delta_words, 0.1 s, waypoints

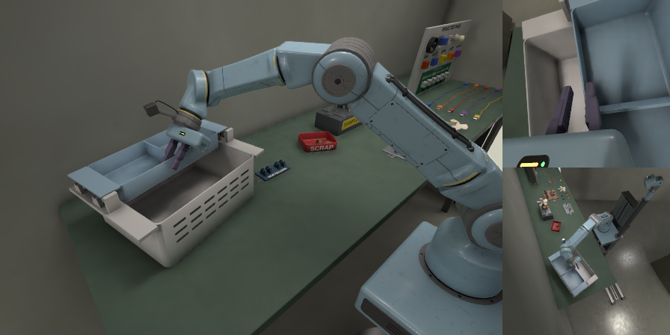R -196 343 546, -42 69 -58, -81 0 59, 20. Base. Camera 1387, 0 55 83, 100 0 0

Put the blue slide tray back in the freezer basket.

R left 1 up 14 away 1 tipaway 0 close 1 B500500500
